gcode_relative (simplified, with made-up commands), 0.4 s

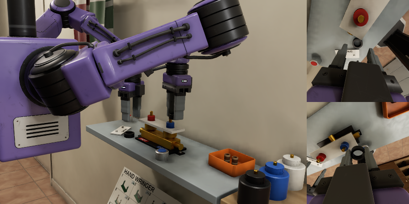R 449 -95 129, 0 -1 -100, -19 -98 1, 36. L 415 111 81, 0 0 -100, -90 -43 0, 56. Base. Camera -95 -771 347, 55 81 -21, 83 -56 3

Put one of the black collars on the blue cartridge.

T1 G91 G1 X10.1 Y28.0 Z1.5 A0.0 B0.0 C0.0 S25.8
T2 G91 G1 X-1.1 Y2.7 Z-32.1 A0.2 B-0.2 C6.6 S56.0
